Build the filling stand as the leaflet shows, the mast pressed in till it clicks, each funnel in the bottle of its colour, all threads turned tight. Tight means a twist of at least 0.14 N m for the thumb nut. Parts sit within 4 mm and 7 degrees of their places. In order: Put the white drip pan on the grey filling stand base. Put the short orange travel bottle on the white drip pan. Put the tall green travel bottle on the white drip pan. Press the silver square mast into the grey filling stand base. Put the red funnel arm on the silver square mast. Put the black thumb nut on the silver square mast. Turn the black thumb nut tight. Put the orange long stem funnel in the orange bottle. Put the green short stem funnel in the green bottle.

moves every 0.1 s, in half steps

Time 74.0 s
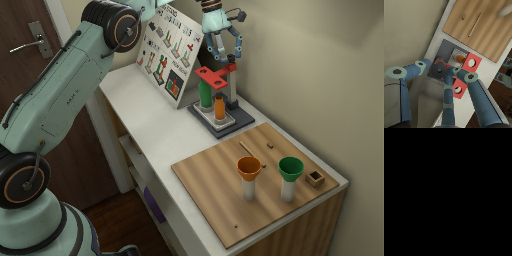C540 R510631474517595473410503456025t500451646i507503648m496503646e445575424

Rt500494500i502503500m496501500
Rt500501500i502503500m497501500
Ri503503500m497501500
Rt500503500i503502500m497502500
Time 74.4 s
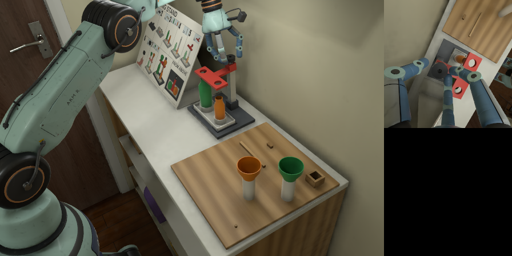C540 R510631474517595473410503456031t500450646i510506647m492505646e445576424

Ri503502500m497502500
Ri503502500m497502500
Ri503502500m497502500
Ri503502500m497502500
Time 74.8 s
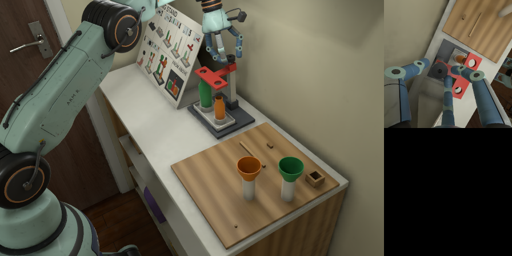C540 R510631474517595473410503456036t500451646i513508647m489507645e445576424

Ri503502500m497502500
Ri503502500m497502500
Rt500506500i510506499m488507501
R504500501508500504500t500512500
